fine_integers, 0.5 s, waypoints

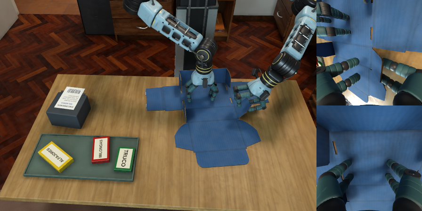R 479 -17 17, 0 0 -100, -9 100 0, 76, tips 19 -46 131, 19 46 131, -19 46 131, -19 -46 131. L 554 127 36, 5 -51 -86, -8 86 -51, 37, tips 19 27 111, 19 -26 111, -19 -26 111, -19 27 111. Base. Camera 1279 -147 802, -69 -4 -73, -3 100 -2
47850,-1666,1665,-1422,31370,15,7629,1865,-4649,13112,1857,4599,13107,-1857,4581,13120,-1857,-4615,13111,55419,12729,3568,-1476,30020,-8247,3695,1857,2679,11124,1857,-2636,11110,-1857,-2625,11126,-1857,2663,11093,0,0,0

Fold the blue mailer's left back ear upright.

47765,-1726,848,-1486,31366,222,7252,1866,-4533,13127,1857,4526,13098,-1857,4567,13088,-1857,-4517,13100,56228,5816,3730,-1513,30462,-6801,3656,1857,2672,11121,1857,-2622,11122,-1857,-2637,11151,-1857,2590,11091,0,16,8
